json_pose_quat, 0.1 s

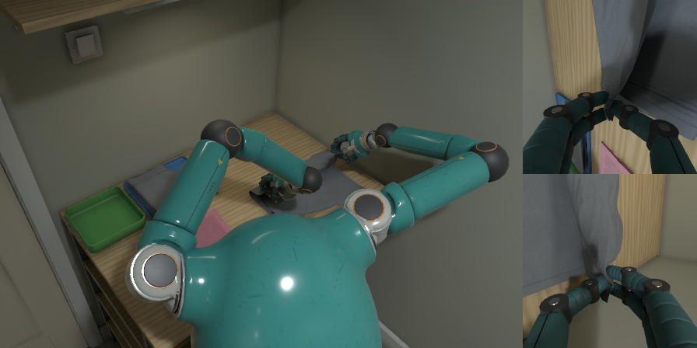R 525 -429 903, 67 22 -71, 67 23 70, 0, tips 0 -9 145, 12 3 147, -12 4 147. L 461 -154 863, 67 22 -71, -68 -22 -70, 0, tips 0 8 145, 12 -9 147, -12 -8 147. Base. Camera -436 239 1820, 68 -28 -67, -35 -94 4
{"right": {"position": [0.525, -0.429, 0.903], "rotation": [0.224, 0.540, 0.751, 0.307], "gripper": 0.000, "thumb": [0.000, -0.009, 0.145], "index": [0.012, 0.003, 0.147], "middle": [-0.012, 0.004, 0.147]}, "left": {"position": [0.461, -0.154, 0.863], "rotation": [0.307, -0.749, 0.543, -0.222], "gripper": 0.000, "thumb": [0.000, 0.008, 0.145], "index": [0.012, -0.009, 0.147], "middle": [-0.012, -0.008, 0.147]}, "base": [0.000, 0.000, 0.000]}

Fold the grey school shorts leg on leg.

{"right": {"position": [0.509, -0.434, 0.887], "rotation": [0.223, 0.540, 0.751, 0.307], "thumb": [0.000, 0.013, 0.132], "index": [0.012, -0.015, 0.137], "middle": [-0.012, -0.015, 0.137]}, "left": {"position": [0.455, -0.156, 0.857], "thumb": [0.000, -0.016, 0.131], "index": [0.012, 0.011, 0.136], "middle": [-0.012, 0.012, 0.136]}}
